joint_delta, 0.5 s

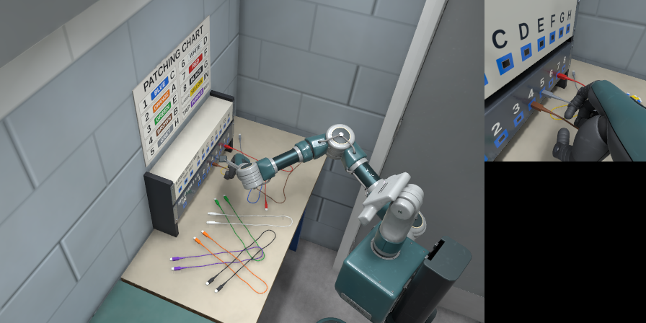R joints 106 16 -106 88 -126 91 -35, 678 -12 125, 52 15 -84, 46 -88 12, 6, tips 17 32 106, 18 62 108, 7 44 73, -10 39 64, -22 39 59. Torso joints 539. Base. Camera -102 791 1345, 46 -52 -72, -72 -69 4

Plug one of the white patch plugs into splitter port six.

R467431505594474512585501t500500500i500500500m500500500r500501501l500500501 B500500500
